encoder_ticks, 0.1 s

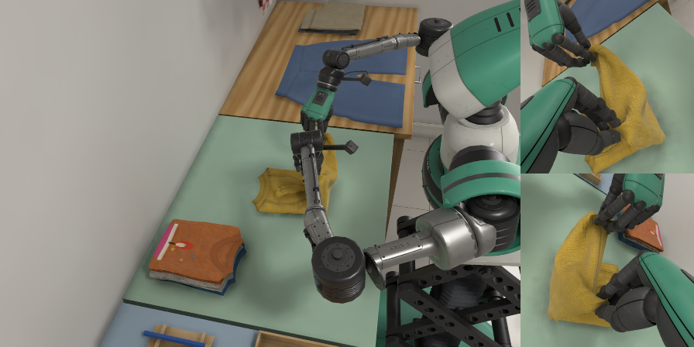R joints 44 84 -35 125 106 -61 -34, 398 -226 172, 1 0 -100, 38 93 1, 0, tips 15 37 125, 21 51 126, 4 49 126, -12 47 122, -28 49 109. L joints 88 32 -81 110 90 -60 -10, 398 -69 169, -1 0 -100, -6 100 0, 0, tips 16 -37 126, 24 -51 126, 5 -52 126, -13 -47 122, -28 -49 109. Torso joints 235. Base. Camera 312 877 1067, 18 -71 -68, -98 -19 -6
2543,3004,1650,3472,3256,1351,1663,0,15,37,125,21,51,126,4,49,126,-12,47,122,-28,49,109,3051,2407,1122,3304,3069,1369,1935,0,16,-37,126,24,-51,126,5,-52,126,-13,-47,122,-28,-49,109,235,0,0,2048

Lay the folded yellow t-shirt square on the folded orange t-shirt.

2549,2957,1642,3433,3230,1328,1651,0,18,68,110,19,31,117,5,40,121,-12,47,122,-28,49,109,3041,2403,1118,3287,3066,1375,1919,0,19,-72,109,19,-35,118,5,-42,121,-13,-47,122,-28,-49,109,235,0,0,2048
